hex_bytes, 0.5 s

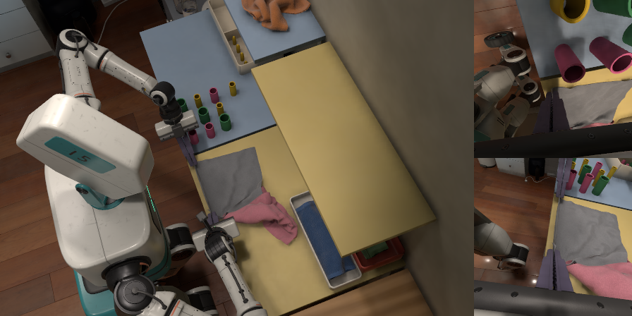R -203 1492 585, -17 74 65, 94 -8 34, 3. L -275 1490 785, 23 86 -45, 94 -7 34, 2. Base. Camera 1515, -8 88 47, 100 9 0

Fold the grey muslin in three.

7F47E880980A80780BFFF80D7F4810800800800FFF800800800
